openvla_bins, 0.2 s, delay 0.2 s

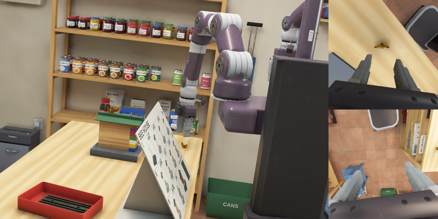R 477 -119 1770, -10 97 24, -99 -10 -2, 94. L 82 97 1902, -11 97 23, 46 26 -85, 50. Base. Camera 611, 10 -97 -24

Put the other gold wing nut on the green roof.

128 128 128 128 128 128 255 129 128 128 128 126 127 136 128 128 128
